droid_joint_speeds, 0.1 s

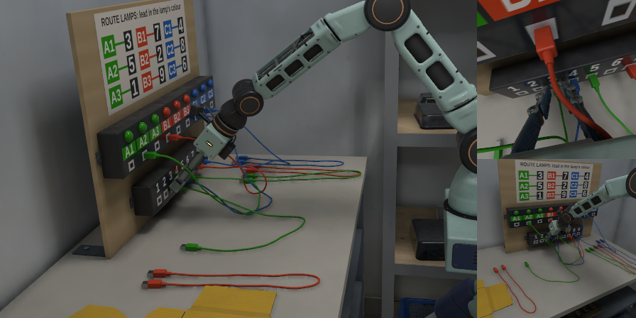R joints -3 29 6 97 -27 13 28, 721 76 89, 67 3 -75, 5 -100 0, 27. Torso joints 255. Base. Camera 145 1249 570, 32 -89 -32, -95 -31 -7

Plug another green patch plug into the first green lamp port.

[0.01, -0.16, 0.02, 0.13, 0.02, 0.02, -0.01, 0.80, 0.000, 0.000, 0.000, 0.00]
